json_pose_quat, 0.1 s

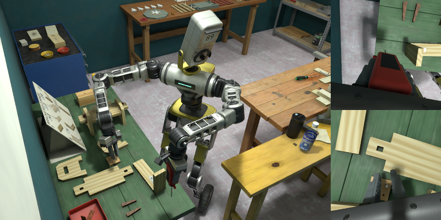R 509 -191 905, 20 31 -93, 98 -10 18, 20. L 594 172 1055, 7 -6 -100, -63 -77 0, 42. Base. Camera 1267 475 1988, -70 -35 -63, -46 89 1
{"right": {"position": [0.509, -0.191, 0.905], "rotation": [0.046, -0.720, -0.668, -0.182], "gripper": 0.020}, "left": {"position": [0.594, 0.172, 1.055], "rotation": [0.015, 0.941, -0.336, 0.041], "gripper": 0.042}, "base": [0.000, 0.000, 0.000]}

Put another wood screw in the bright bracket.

{"right": {"position": [0.507, -0.217, 0.880], "rotation": [0.074, -0.819, -0.551, -0.142]}, "left": {"position": [0.594, 0.172, 1.056], "gripper": 0.032}}
